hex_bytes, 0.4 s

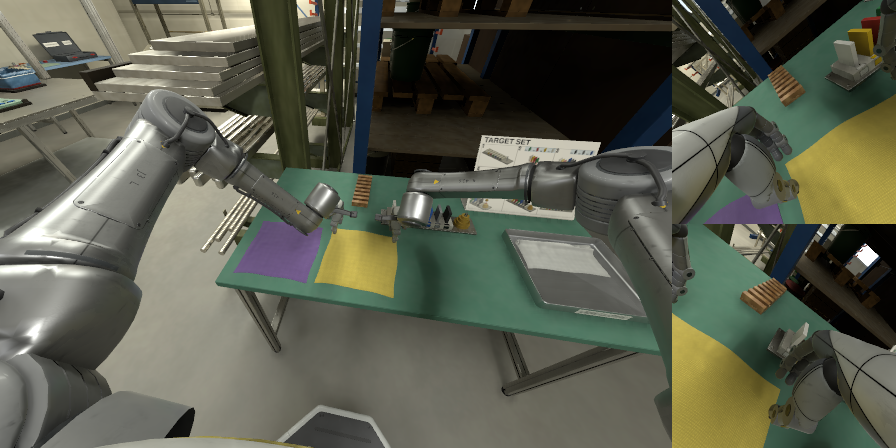R 205 579 545, 0 100 1, 19 -1 98, 36, tips 14 24 134, 26 76 135, 7 76 135, -11 43 71. L 1 578 584, 0 100 1, -19 1 -98, 35, tips 14 -26 134, 25 -76 135, 7 -77 135, -11 -44 71. Base. Head 10 44. Camera 634, 0 70 72, 100 0 0

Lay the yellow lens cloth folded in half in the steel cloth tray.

8117E88BC7EA80681EA808018127FE7FF80C80480080F8038047FA8058038098CC80B80A81BAA7800800800800800800800800800800800800800800800800800
